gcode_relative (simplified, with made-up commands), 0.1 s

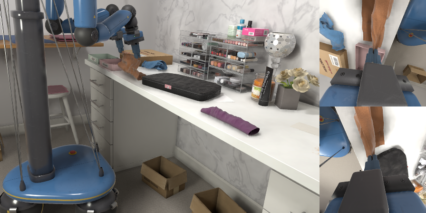R 392 -67 883, 25 0 -97, 97 0 25, 2. L 391 141 882, 25 1 -97, -97 0 -25, 3. Base. Camera -310 -1421 1126, 51 80 -32, 85 -52 6

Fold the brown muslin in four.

T1 G91 G1 X-4.1 Y-0.1 Z-4.0 A0.0 B0.9 C0.0 S3.5
T2 G91 G1 X-4.2 Y-0.1 Z-4.1 A0.0 B0.7 C0.0 S3.7
